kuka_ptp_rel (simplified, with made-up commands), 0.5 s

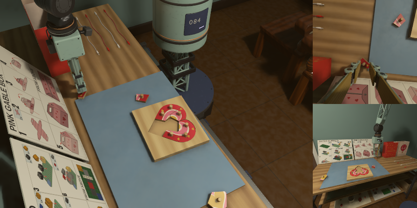R joints 67 43 119 0 18 -154, 291 -612 69, 0 1 -100, 100 -5 0, 33. Torso joints 152. Base. Camera 1086 -703 827, -58 30 -76, 46 89 0

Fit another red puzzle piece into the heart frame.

PTP_REL {A1 0.05, A2 1.87, A3 0.21, A4 -0.03, A5 -2.09, A6 -0.02}
